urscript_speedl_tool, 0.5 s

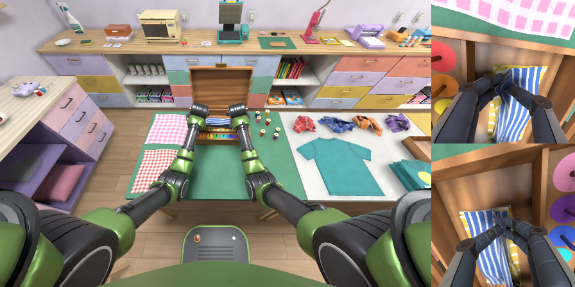R 105 693 615, 0 99 14, -7 14 -99, 0, tips 0 -6 144, 12 5 146, -12 5 146. L -79 692 615, -1 99 14, -3 -14 99, 0, tips 0 7 143, 12 -6 147, -12 -5 147. Base. Head 0 55. Camera 1532, 0 82 57, 100 0 0

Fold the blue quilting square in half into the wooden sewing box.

speedl(in_tool([0.000, 0.000, 0.000, 0.00, 0.00, 0.00]), a=5) # right
rq_move(202) # right
set_thumb([0.000, -0.071, 0.029]) # right
set_index([0.000, 0.062, 0.020]) # right
set_middle([0.000, 0.063, 0.020]) # right
speedl(in_tool([0.000, 0.000, 0.000, 0.00, 0.00, 0.00]), a=5) # left
rq_move(202) # left
set_thumb([0.000, 0.066, 0.025]) # left
set_index([0.000, -0.062, 0.019]) # left
set_middle([0.000, -0.064, 0.019]) # left
set_base([0.000, 0.000, 0.000])
set_head([0.00, 0.00])
